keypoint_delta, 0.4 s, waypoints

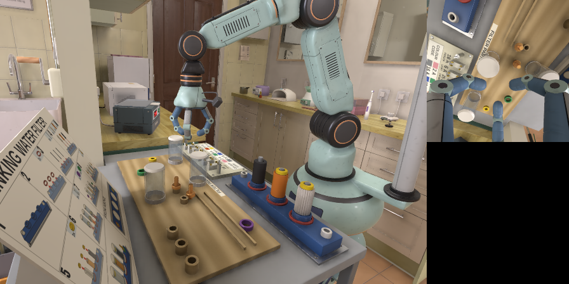R -57 212 686, 1 100 0, -89 1 -45, 42, tips 0 -29 132, 25 14 133, -25 15 132. Base. Camera 382, 2 31 95, 100 -6 0

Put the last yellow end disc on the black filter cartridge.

R397536558504500473491499525t500500500i500500500m500500500 B500500500
